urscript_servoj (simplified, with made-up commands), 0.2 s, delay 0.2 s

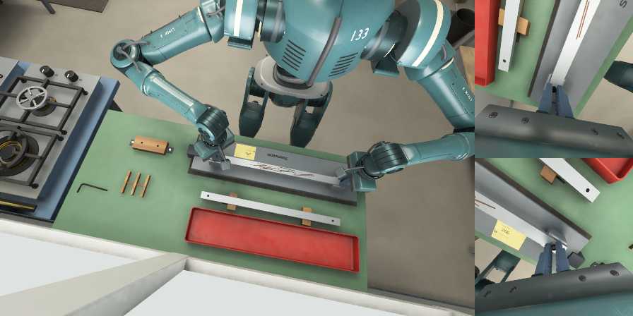R joints 55 60 -67 127 -108 93 17, 348 -230 97, 1 0 -100, 72 -69 0, 9. L joints 59 54 -71 126 -108 94 -15, 353 198 97, 1 -1 -100, -99 -12 -1, 9. Torso joints 426. Base. Camera 599 -155 770, -36 -1 -93, -17 98 6
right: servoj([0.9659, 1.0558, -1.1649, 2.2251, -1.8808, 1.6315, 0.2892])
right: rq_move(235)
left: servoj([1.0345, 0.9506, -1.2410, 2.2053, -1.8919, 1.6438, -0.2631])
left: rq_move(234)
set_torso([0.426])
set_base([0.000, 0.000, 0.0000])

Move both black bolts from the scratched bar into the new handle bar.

right: servoj([1.0544, 1.0711, -1.2628, 2.2210, -1.8535, 1.5981, -0.6729])
right: rq_move(255)
left: servoj([0.9772, 0.9352, -1.1702, 2.2101, -1.9094, 1.6876, 0.7012])
left: rq_move(254)
